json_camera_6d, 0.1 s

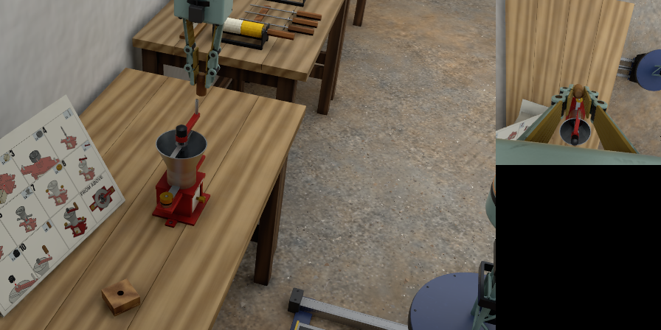R -113 -221 1583, -7 78 62, 96 22 -17, 25. Camera 1078, 6 -79 -61
{"arm": {"position": [-0.113, -0.221, 1.583], "rotation": [0.266, -0.586, 0.765, 0.962, 0.217, -0.168], "gripper": 0.025}}

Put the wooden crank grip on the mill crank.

{"arm": {"position": [-0.114, -0.223, 1.531], "rotation": [0.280, -0.573, 0.771, 0.958, 0.217, -0.186], "gripper": 0.015}}
